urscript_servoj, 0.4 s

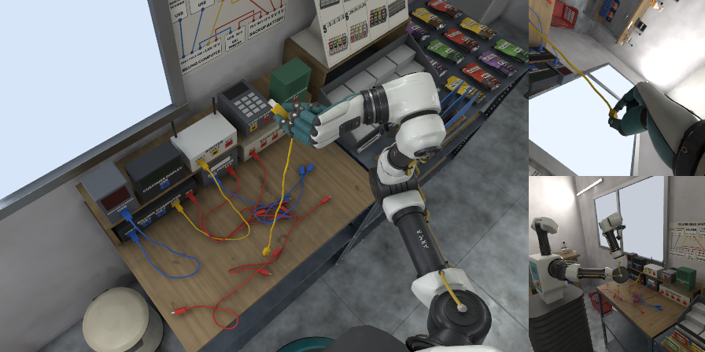R joints 73 46 121 86 -91 -76, 481 -258 1416, 99 7 -15, -10 98 -19, 2, tips 16 35 124, 16 59 126, 7 45 62, -10 43 56, -22 42 51. Torso joints 332. Base. Camera 270 150 1967, 26 -44 -86, -82 -57 5
servoj([1.2778, 0.7955, 2.1038, 1.4972, -1.5871, -1.3314])
rq_move(249)
set_thumb([0.016, 0.035, 0.124])
set_index([0.016, 0.059, 0.126])
set_middle([0.007, 0.045, 0.062])
set_ring([-0.010, 0.043, 0.056])
set_little([-0.022, 0.042, 0.051])
set_torso([0.332])
set_base([0.000, 0.000, 0.0000])

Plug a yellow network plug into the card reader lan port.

servoj([1.2753, 0.7877, 2.1098, 1.5019, -1.5885, -1.3292])
rq_move(255)
set_thumb([0.017, 0.048, 0.120])
set_index([0.018, 0.046, 0.122])
set_ring([-0.011, 0.043, 0.055])
set_little([-0.021, 0.041, 0.051])
